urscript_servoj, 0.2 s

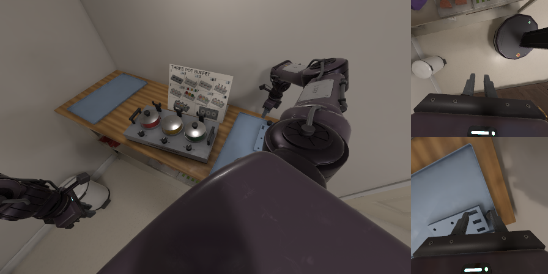R joints 76 85 -113 45 -60 25 56, 268 -747 107, 0 1 -100, 2 -100 -1, 50. L joints 100 45 -115 110 -71 1 -113, 438 192 180, 0 0 -100, -100 -7 0, 20. Torso joints 884. Base. Head -45 55. Camera 106 -54 724, 40 -40 -82, -71 -71 0
servoj([1.3193, 1.4754, -1.9769, 0.7855, -1.0550, 0.4329, 0.9757]) # right
rq_move(140) # right
servoj([1.7504, 0.7938, -2.0032, 1.9196, -1.2371, 0.0138, -1.9745]) # left
rq_move(209) # left
set_torso([0.884])
set_base([0.000, 0.000, 0.0000])
set_head([-0.7847, 0.9614])

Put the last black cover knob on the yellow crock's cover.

servoj([1.1665, 1.4211, -2.0242, 0.6453, -0.9111, 0.6052, 0.9809]) # right
servoj([1.7502, 0.7937, -2.0035, 1.9184, -1.2371, 0.0141, -1.9754]) # left
set_base([0.000, 0.000, -0.0002])
